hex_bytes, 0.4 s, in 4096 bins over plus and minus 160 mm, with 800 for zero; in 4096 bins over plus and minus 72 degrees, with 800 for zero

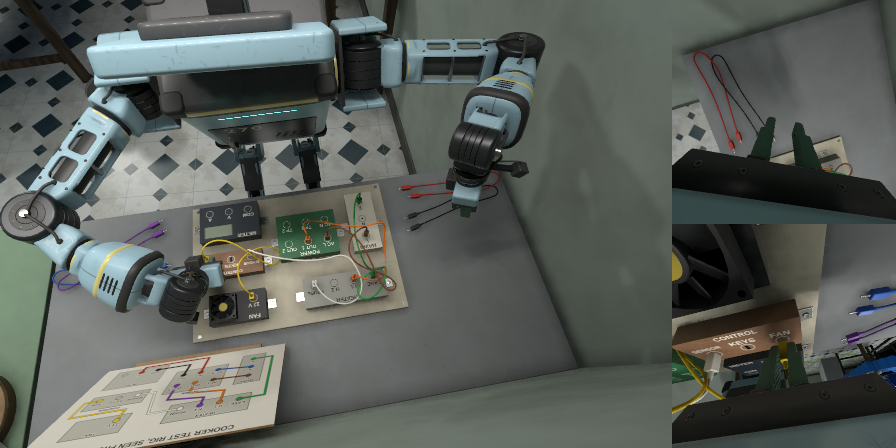R -320 864 277, -10 79 61, -99 0 -16, 11. L 297 715 361, 25 96 -9, -35 1 -94, 25. Base. Camera 932, 0 91 40, 100 0 0

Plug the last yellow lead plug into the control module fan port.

843800851800800800FEF800800800800800800C5F800800800
